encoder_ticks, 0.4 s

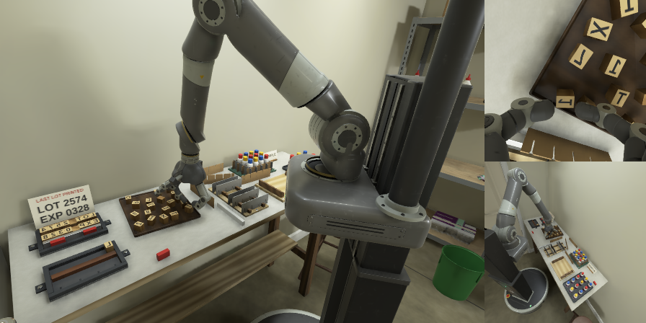R joints -12 43 -30 122 47 28 -52, 498 -119 38, 5 -2 -100, 96 -29 6, 25, tips 0 -26 158, 30 124 157, 0 23 160, -30 122 159. Torso joints 860. Base. Camera 186 667 571, 15 -91 -39, -98 -18 6
1916,2543,1707,3440,2581,2368,1459,25,0,-26,158,30,124,157,0,23,160,-30,122,159,860,0,0,2048

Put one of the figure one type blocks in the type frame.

1927,2557,1720,3435,2607,2356,1441,25,0,-26,158,30,124,157,0,23,160,-30,125,157,861,0,0,2048
